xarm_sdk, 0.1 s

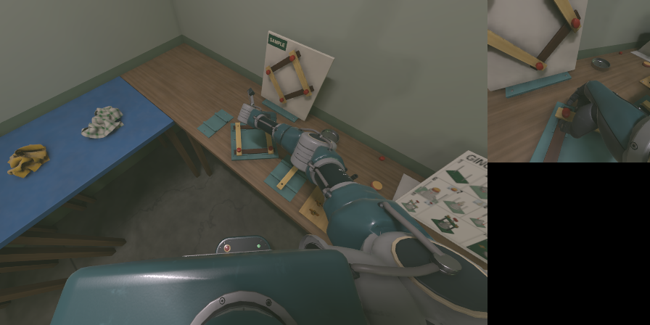R 709 -161 70, 50 -1 -87, -1 -100 1, 21, tips 15 22 124, 15 72 125, 6 43 74, -10 40 66, -22 39 59. Base. Head -4 62. Camera 119 -7 727, 47 -3 -88, -6 -100 0
arm.set_servo_cartesian([709.4, -160.7, 69.8, 179.3, -29.9, -0.2])
arm.set_gripper_position(187)
arm.move_thumb(14.8, 21.5, 124.1)
arm.move_index(14.7, 71.9, 125.2)
arm.move_middle(6.3, 43.3, 73.9)
arm.move_ring(-10.0, 40.5, 65.9)
arm.move_little(-21.6, 39.3, 59.3)
base.move(0.0, 0.0, 0.0)
head.move(-3.6, 62.0)

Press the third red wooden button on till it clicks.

arm.set_servo_cartesian([709.6, -146.2, 66.8, 179.2, -29.8, -0.2])
arm.move_thumb(14.8, 21.0, 123.7)
arm.move_index(14.4, 71.7, 125.1)
arm.move_middle(6.2, 43.5, 74.2)
arm.move_ring(-10.2, 40.4, 65.4)
arm.move_little(-21.2, 39.3, 58.6)
base.move(-0.1, 0.0, 0.0)
